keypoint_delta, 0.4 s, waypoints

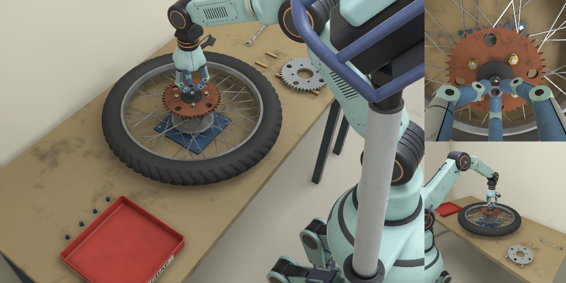R -69 911 1018, 0 100 1, 28 1 -96, 13, tips 0 -15 146, 13 7 146, -11 7 146. Base. Camera 1083, -1 75 66, 100 1 0

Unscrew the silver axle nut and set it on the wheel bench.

R500490500504501488496501513t500510495i488492493m513491492 B500500500
